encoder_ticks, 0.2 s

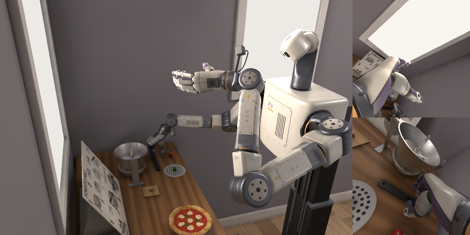R joints 1 41 14 80 51 -58 -21, 500 -543 43, -1 -1 -100, 100 1 -1, 22, tips 16 21 106, 17 73 107, 6 44 75, -10 40 67, -21 39 60. L joints 72 13 -32 128 38 -84 136, 463 -57 670, 20 -98 4, -97 -19 17, 96, tips 15 12 123, 21 -106 124, 4 -106 125, -13 -107 122, -28 -104 102. Torso joints 853. Camera 792 916 965, -25 -87 -42, -96 27 0
2061,2513,2207,2959,2629,1391,1806,22,16,21,106,17,73,107,6,44,75,-10,40,67,-21,39,60,2872,2197,1680,3508,2476,1090,3596,96,15,12,123,21,-106,124,4,-106,125,-13,-107,122,-28,-104,102,853

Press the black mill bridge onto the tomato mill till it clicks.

2064,2514,2210,2944,2643,1397,1790,23,17,21,106,17,73,107,6,44,75,-10,40,67,-21,39,60,2872,2198,1681,3509,2476,1090,3596,96,15,12,123,21,-106,124,4,-106,125,-13,-107,122,-28,-104,102,853
